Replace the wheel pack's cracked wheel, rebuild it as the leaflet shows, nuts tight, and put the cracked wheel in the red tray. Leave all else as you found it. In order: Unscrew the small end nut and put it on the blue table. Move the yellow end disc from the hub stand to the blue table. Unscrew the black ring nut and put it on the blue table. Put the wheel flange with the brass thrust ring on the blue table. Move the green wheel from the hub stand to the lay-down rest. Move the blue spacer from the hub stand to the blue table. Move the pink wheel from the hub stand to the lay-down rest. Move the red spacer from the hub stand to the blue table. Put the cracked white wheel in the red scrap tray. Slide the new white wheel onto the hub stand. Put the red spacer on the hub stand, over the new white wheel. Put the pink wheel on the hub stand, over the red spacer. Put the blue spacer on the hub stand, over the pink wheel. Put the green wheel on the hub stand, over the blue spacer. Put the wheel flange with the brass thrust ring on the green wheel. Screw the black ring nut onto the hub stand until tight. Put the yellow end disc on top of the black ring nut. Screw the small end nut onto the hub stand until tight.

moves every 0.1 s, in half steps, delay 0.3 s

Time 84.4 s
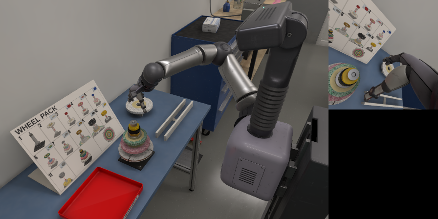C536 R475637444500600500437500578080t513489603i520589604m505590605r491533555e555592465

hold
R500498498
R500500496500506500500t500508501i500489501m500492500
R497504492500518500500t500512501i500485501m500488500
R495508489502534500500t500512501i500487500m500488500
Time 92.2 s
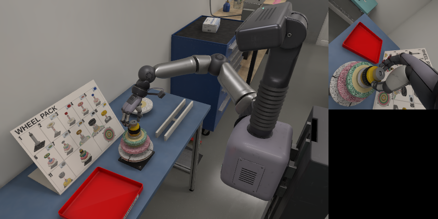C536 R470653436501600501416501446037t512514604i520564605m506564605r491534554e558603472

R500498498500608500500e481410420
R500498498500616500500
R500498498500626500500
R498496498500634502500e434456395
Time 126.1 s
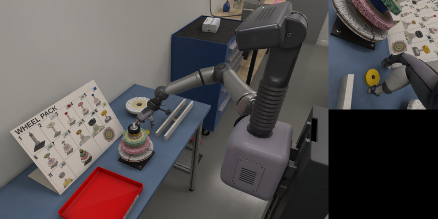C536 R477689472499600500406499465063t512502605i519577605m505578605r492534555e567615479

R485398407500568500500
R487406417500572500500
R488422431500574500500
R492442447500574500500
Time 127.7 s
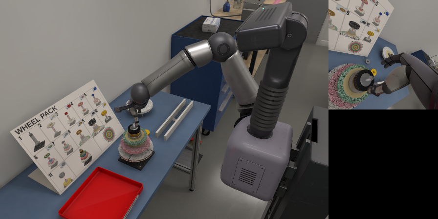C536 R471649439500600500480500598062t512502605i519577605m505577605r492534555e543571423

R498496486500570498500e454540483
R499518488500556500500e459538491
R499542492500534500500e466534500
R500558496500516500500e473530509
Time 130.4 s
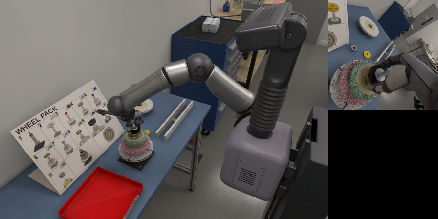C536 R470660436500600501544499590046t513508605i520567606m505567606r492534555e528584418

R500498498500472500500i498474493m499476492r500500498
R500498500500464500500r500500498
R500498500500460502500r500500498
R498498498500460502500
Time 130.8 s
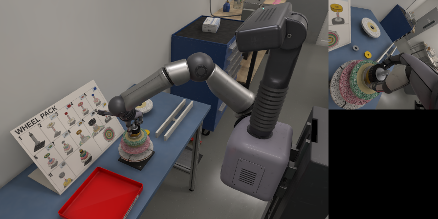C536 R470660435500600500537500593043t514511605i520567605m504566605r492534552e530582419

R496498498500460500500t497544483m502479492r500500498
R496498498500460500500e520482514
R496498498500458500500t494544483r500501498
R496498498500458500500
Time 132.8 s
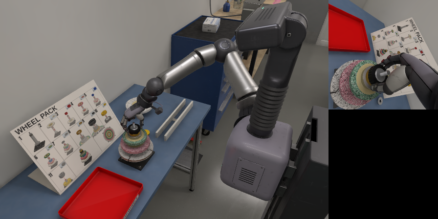C536 R470660435500600500407500464043t510510604i522565605m506566605r492536547e558596469

R504498500500372500500m499477492e417560475
R504498500500370500500t504544483
R502498500500370500500
R502498500500370500500
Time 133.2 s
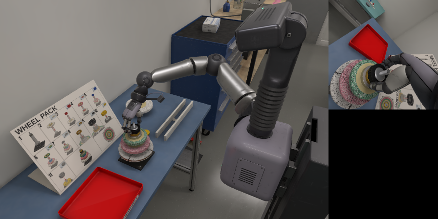C536 R470659435500600500454500411043t514510605i520566606m505566605r492536547e549611471

R502498500500390500500
R502498500502434500500
hold
Rt503543484
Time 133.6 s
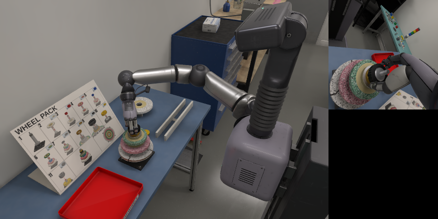C536 R470659435500600499532499405043t513511604i521566606m505566605r492536547e531616458

R502498502502498500500
hold
Rt504541485i497475493m500478492
hold
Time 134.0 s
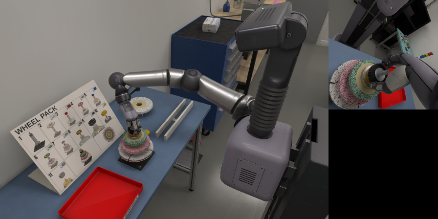C536 R470659435500600499550499413043t513511604i521566606m505566605r492536547e529616455

R502498500500500500500
hold
hold
hold
R500498500504504500500t502528494i497484497m500485496
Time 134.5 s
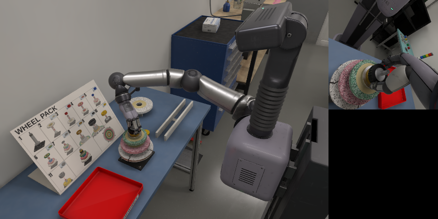C536 R470659435500600498551498414043t512511604i521566606m505566605r492536547e529616456

R500498500504510500500t500507500i499496500m500496500
R500498500504528500500t500499500i500501500m500501500
R500498500504552500500t501498500i501502500m500502500
R500500502504586500500t501497500i500503500m500503500
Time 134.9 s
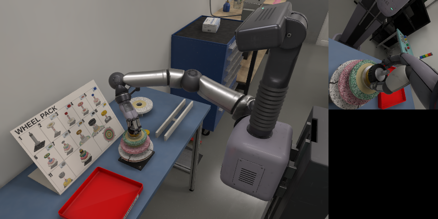C536 R470659435500600498549499413044t512510605i520567606m505567606r492536547e529616456

R500498500502616500500t501494499i500505499m500504499r500500501
R502498500500634500500t501492499i499510499m500509499r500499504e605472571
R502498498500638500500t500495500i499509499m500509499r500498505
R502498496498636500500t500499500i499503500m500504500r500498506
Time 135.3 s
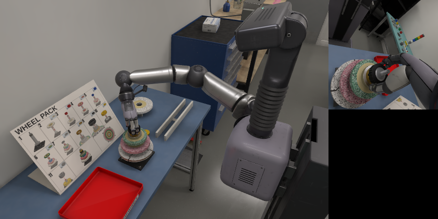C536 R470660436500600500505500400052t512506604i521571606m505571606r492536547e539613465

R501496494498630502500i499497500m500498500
R501496492498620502500t500502500r500500503e548406478
R501498492500610502500r500500502e519378439
R499500492500604502500t500501500e494356392
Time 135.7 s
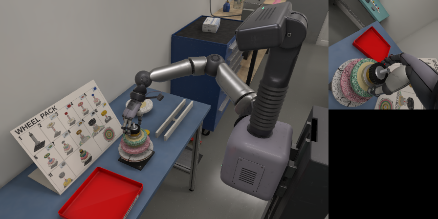C536 R470660436501600501428501431062t512502604i520577605m505578605r492534553e556603472

R500498496500602502500e472348338
R502496500498602500500
R502496502500608500500
R500496504500620502500
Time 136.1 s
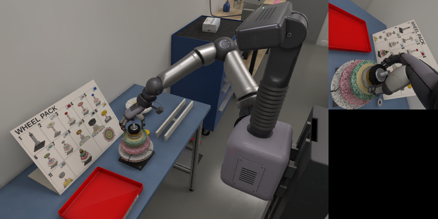C536 R470660435500600500400500490059t512503604i520575605m505575605r492534555e556579455

R498498502502628502500e450490326
R498498498502634502500e452518415
R500500496500638500500e447534492
R500500498500640500500e436548521
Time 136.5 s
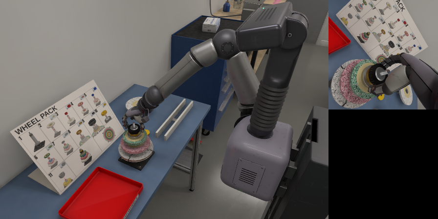C536 R470659436500600500419500558059t512504604i520575605m505575605r492534555e547567417

R500500498500638500500e428560520
R502502496500638500500e426572520
R503502494500620498500
R504500496500574498500
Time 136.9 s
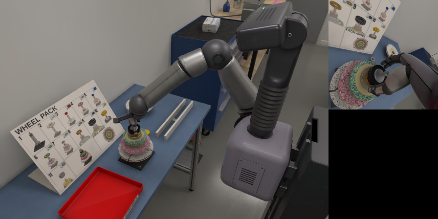C536 R470659436499600500492500600059t512504604i520575605m505575605r492534555e537575417

hold
R502498498500506500500
hold
R500500498500500500500
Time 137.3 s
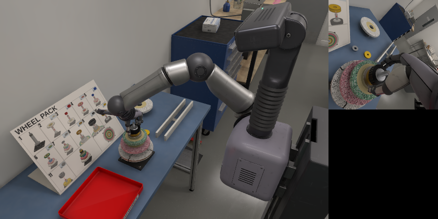C536 R470659436500600500545500589059t512504604i520575605m505575605r492534555e528584418

hold
Rt500508500i500492500m500493500
R502498500t500503500i500498500m500497500
R502498500500498500500t501511500i500495500m500496499r500500499
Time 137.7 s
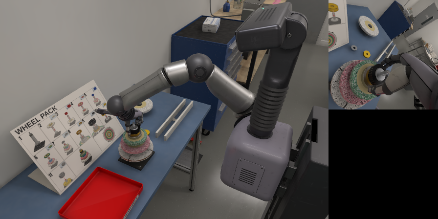C536 R470659435500600500545500589059t512504604i520575605m505575605r492534555e528584418

R502498500500496500500t500505500i500495500m500495500r500500501
R500498500500490500500t500501500r500500501e505494508
R502498500500482500500t500501500i500499500m500499500e509488509
R500500500500460500500t500513499i500495500m500496499r500500498
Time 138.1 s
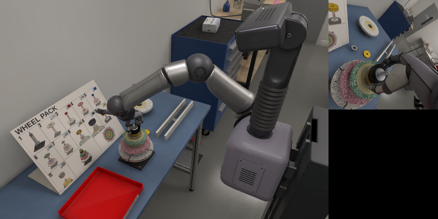C536 R470659435500600500544500590048t513510604i520570605m505570605r492534555e528584418

R500500498500420502500t501524496i500491499m500492498
R502498498500384500500t501528494i499488499m500490498e563444527
R504496500500364500500m500489498r500500497
R504498502500358500500t500527494i499487498m500487497e578456566
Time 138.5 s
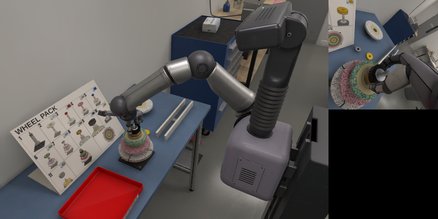C536 R470659436500600500521500598044t514511604i520567605m505568605r492534555e532580419

R504498502500358500500
R504498502500362500500i499488498r500500498e572490601
R504498502500372500500r500500498
R502498502500382500500
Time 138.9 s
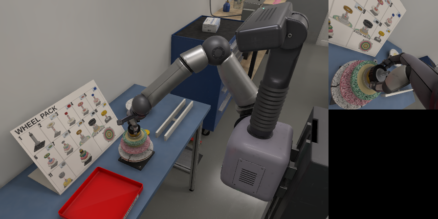C536 R470659435500600500439500580043t515511605i520566605m505567605r492534552e545571429

R502498502500392502500t499528493r500500498e547566636
R500498502500400502500
R500498504500404502500
R500498504500402500500t498527493r500501499
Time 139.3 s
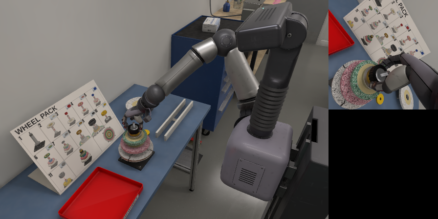C536 R470659435501600500401501516043t514511605i520566605m505568605r492534550e555576450

R498498504498400500500
R498498504498398500500
R498498504498386500500
R496498504498372500500r500501499e433582497
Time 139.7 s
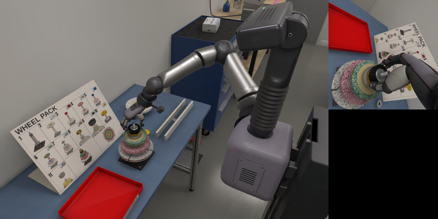C536 R471659435501600500410501456043t514511604i520566605m505568605r492535548e558596469

R496498502498362500500
R496498502498358500500
R496498500498356500500
R496498498498362500500
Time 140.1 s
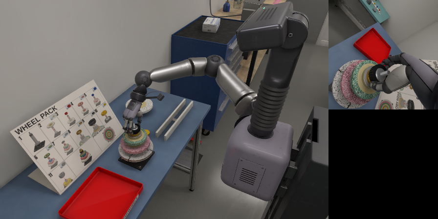C536 R471659436501600501465501406043t514512604i521567605m505569605r492535547e548611470

R496498496498402500500
R498498496498450500500
Rt497525494i498486498
hold
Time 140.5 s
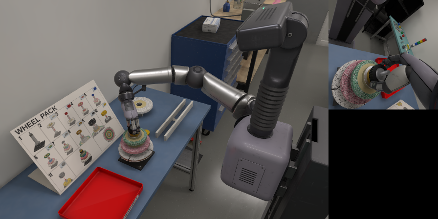C536 R471659436500600500544500410043t515513604i521568605m505569605r492536547e531615457

hold
R500498496
hold
hold
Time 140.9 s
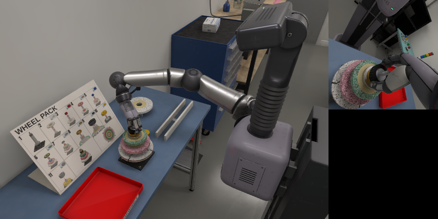C536 R471659436500600499550499414043t514513604i520567605m505569605r492536547e529615456

hold
R498498496500502500500t498523495i499488498m501488497
R495498494500510500500t499511498i499495499m500494499
R495498494500528500500t500499500i500501500m499500500
R497498494500550500500t500498500i499502500m499502500
R498498496500584500500t500497500i499503500m499503500
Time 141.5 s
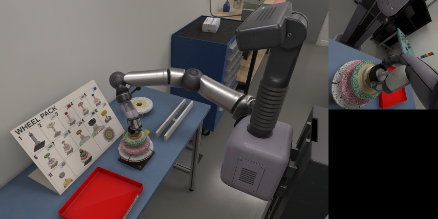C536 R471659436500600499549500413043t513512604i521568605m506569605r492536547e530615456

R500500498500614498500t500497500i499503500m500504500
R502498500500632500500t500492500i500506500m500506500r500499503e602472569
R504498498500638500500t500494500m500503500r500499504
R502496496498634502500t499496500i500503500m500501500r500499505
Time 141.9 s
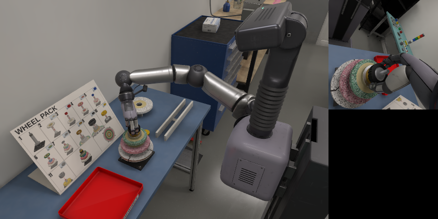C536 R470659436500600501505501400051t513509604i520571605m505572605r492536547e539612465

R501496494498630502500t499500500i500499500r500499505
R501496494498620502500r500499504e548406478
R501498494498612502500i500499500e521378437
R499498494498608502500
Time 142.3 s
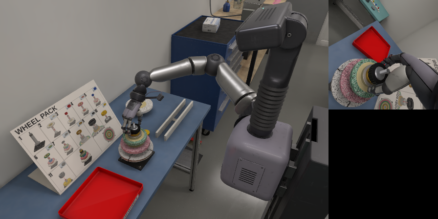C536 R470659436501600501428501430060t513503604i520576605m505575605r492534552e555602471

R500498496498608502500r500500501
R502496500498608500500
R502496504500614500500
R500496504500622502500
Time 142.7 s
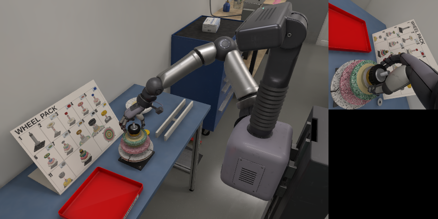C536 R470660435500600500400500492058t513504604i520575605m505575605r492534555e555578453

R498498502502630502500e450498345
R498498498502636502500e452522435
R498502496500638500500e444536506
R500500498500638500500e434550524
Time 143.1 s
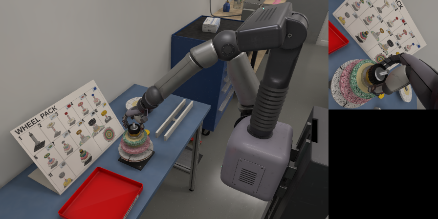C536 R471659436500600500421500562058t512504604i520575605m505575605r492534555e547567415

R500500498500638500500e428562524
R501500494500638500500e425574527
R501500494500612498500
R502502496500566498500
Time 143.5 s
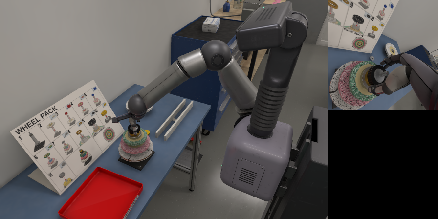C536 R470659436499600500496500600058t512504604i520575605m505575605r492534555e536575417

hold
R504500498
hold
R502498500
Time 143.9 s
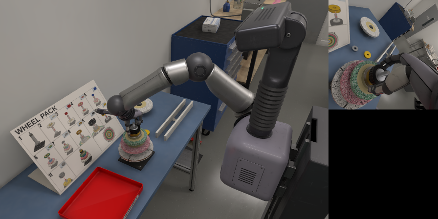C536 R470659435500600500545500589058t512504604i520575605m505575605r492534555e528584419

Rt500509500i500491500m500492500
R500498500500498500500t500503500i500498500m500499500
R500498498500496500500t501511500i499495500m500495500r500500499
R502498498500494500500t500499500i500495500m501495500r500501500
R502498500500488500500i500495500m501495500r500501500e507494507
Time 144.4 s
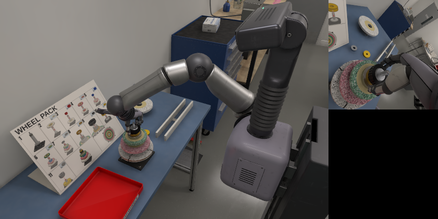C536 R470659436500600500545500589051t512507605i520571605m505572605r492534555e528584419

R502498500500480500500t499500500i500499500m501500500r500500501
R500500498500454500500t500513499i499497500m500497499r500500499
R500500498500414500500t501524496i499493499m499493498r500500497e546454517
R502498500500380500500t502529494i499488498m499488497
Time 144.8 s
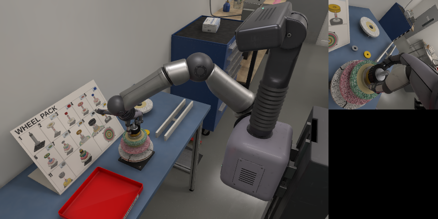C536 R470659436500600500541500591048t513507605i520568605m505568605r492534555e529583419

R502496500500362500500t502526494e576446552
R502498500500358500500t502527494i499487498m500487497r500500498
R502498500500358500500r500500498e577476590
R502498500500364500500r500500498
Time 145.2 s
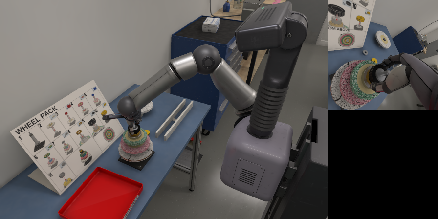C536 R470659435500600500486500599045t513511604i519568605m505568605r492534553e539574424

R500498500498374500500t500528493r500500498
R500498500498382500500e555546627
R500498500498392502500r500500498e548576638
R500498500500400502500
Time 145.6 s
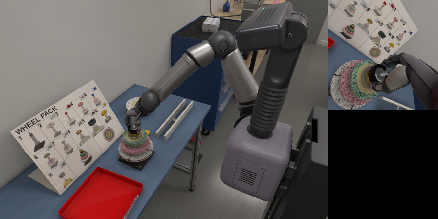C536 R470659435501600500415500553044t514511605i519568605m504568605r492534551e551572441

R500498500500404502500
R498498500500402500500t500527494r500501498
R498498502500398500500
R498498502500390500500
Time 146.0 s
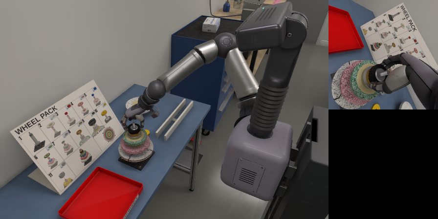C536 R470659435500600500401500488044t514511604i519568605m504568605r492534549e558587464

R498498500500378500500
R498498500498366500500e422576487
R498498500498358500500
R498498498498356500500t497526493i499486498r500501500
